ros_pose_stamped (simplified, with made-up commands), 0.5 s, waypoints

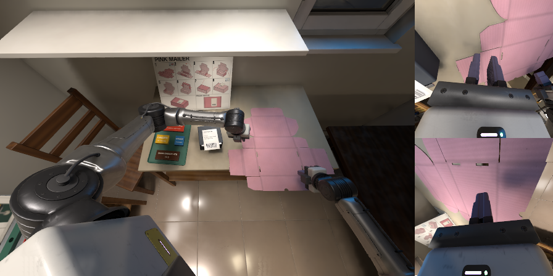R 610 -182 847, 40 31 -86, -58 -65 -50, 0. L 548 134 875, 30 -21 -93, 44 -83 33, 18. Base. Head 43 63. Camera 205 43 1487, 33 31 -89, 68 -73 0
right_pose: {position: {x: 0.6098, y: -0.1818, z: 0.8472}, orientation: {x: -0.898, y: 0.354, z: -0.133, w: 0.223}}
right_gripper: {position: 0.0000}
left_pose: {position: {x: 0.5479, y: 0.1344, z: 0.8745}, orientation: {x: 0.950, y: 0.251, z: 0.120, w: 0.143}}
left_gripper: {position: 0.0180}
base: {forward: 0.0000, left: 0.0000, turn_left: 0.000}
head: {pan: 0.753, tilt: 1.105}

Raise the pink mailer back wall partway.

right_pose: {position: {x: 0.5601, y: -0.1715, z: 0.8057}, orientation: {x: -0.879, y: 0.377, z: -0.113, w: 0.269}}
left_pose: {position: {x: 0.5500, y: 0.1418, z: 0.9000}, orientation: {x: 0.914, y: 0.074, z: 0.075, w: 0.392}}
left_gripper: {position: 0.0485}
